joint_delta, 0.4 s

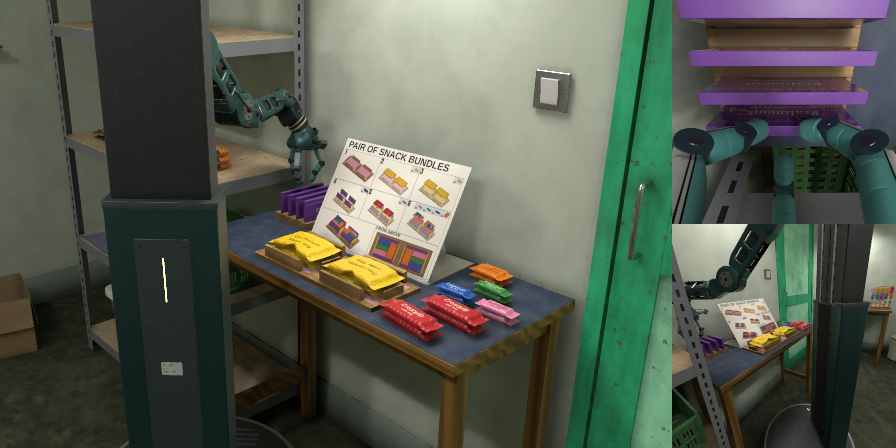R joints 21 35 56 -34 -70 -118, 552 -240 114, 0 0 -100, -23 97 0, 30, tips 0 -24 152, 20 12 152, -20 12 152. Torso joints 777. Base. Camera -1532 -385 730, 94 2 -34, 2 -100 1

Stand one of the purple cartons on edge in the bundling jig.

R501503459492533524501t500500500i501500500m499500500 B500500500
